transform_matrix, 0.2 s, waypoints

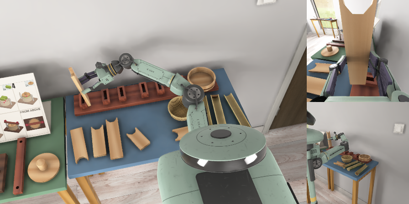R 777 441 203, -14 93 -33, 99 16 3, 61. Base. Camera -281 249 1341, 61 -8 -79, -19 -98 -5
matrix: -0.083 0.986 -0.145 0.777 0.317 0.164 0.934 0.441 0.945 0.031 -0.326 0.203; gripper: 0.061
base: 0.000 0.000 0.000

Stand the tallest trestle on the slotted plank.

matrix: -0.021 0.999 -0.039 0.810 0.235 0.043 0.971 0.451 0.972 0.011 -0.236 0.200; gripper: 0.051
